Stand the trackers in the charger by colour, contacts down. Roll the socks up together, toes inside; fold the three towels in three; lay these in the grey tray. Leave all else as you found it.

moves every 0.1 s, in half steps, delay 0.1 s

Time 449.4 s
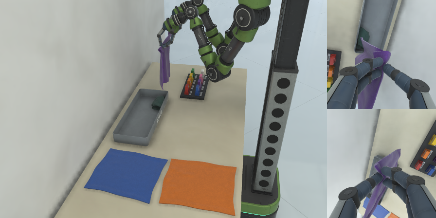C533 R506664720458590493589543515000t500494647i512508647m488508647e590691707 L492664665458591501409458503000t500511646i512494647m488493647e566687620

hold
hold
hold
hold
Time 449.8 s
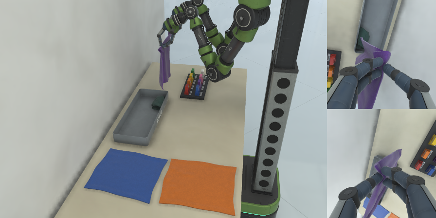C533 R506664720458590493589543515000t500494647i512508647m488508647e590691707 L492664665458591501409458503000t500511646i512494647m488493647e566687620

hold
hold
hold
hold
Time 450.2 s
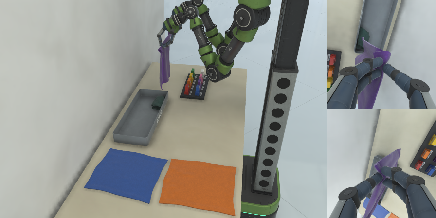C533 R506664720458590493589543515000t500494647i512508647m488508647e590691707 L492664665458591501409458503000t500511646i512494647m488493647e566687620

hold
R497500501 L498502493
R492500498 L493502489
R482502490 L487506481
R470504482501498498500 L479508472500496500500
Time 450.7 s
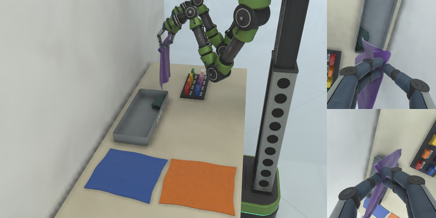C533 R505664720458590493589543515000t500494647i512508647m488508647e590691707 L492664665458591501409458503000t500511646i512494647m488493647e566687620

R453504470501492496500 L468512462499492497500
R439506461503488497500 L458516455499490497500
R429506458504484495500 L453518451499486496500
R428506456504484495500 L453520449499486496500
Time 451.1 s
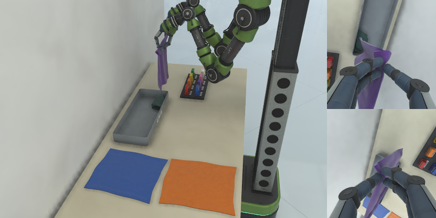C533 R498664716460591491589541518000t500494647i512508647m488508647e585690706 L487665660459591500409459501000t500511646i512494647m488493647e564687618

R435504460502484494500 L458518453499486496500
R442504465501486496500 L463516459499488496500
R451504470503490499500 L469512465499490497500
R460504474503492499500 L474510469
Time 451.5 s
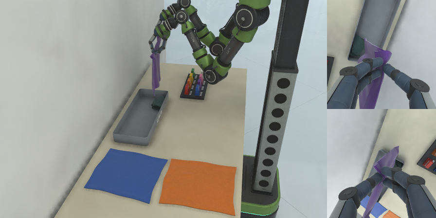C533 R487666709464592489589538526000t500494647i512508647m488508647e577686705 L480669653462592497408462494000t500511646i512494647m488493647e561687616

R467502479 L479508474500496500500
R474502483 L484508478
R482500490 L488506486500498500500
R489500494 L493504489
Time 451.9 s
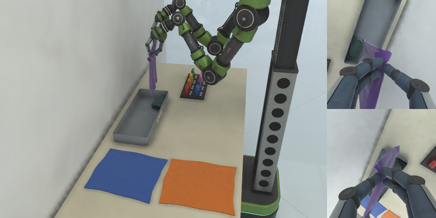C533 R481666705465593488588537529000t500494647i512508647m488508647e574684704 L476670649462593496408462491000t500511646i512494647m488493647e560687614

L496502492
hold
hold
R501500503
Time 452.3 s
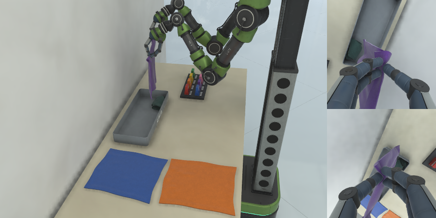C533 R479666704465593488588537529000t500494647i512508647m488508647e573684704 L475670648462593496408462491000t500511646i512494647m488493647e559687614

hold
hold
hold
hold
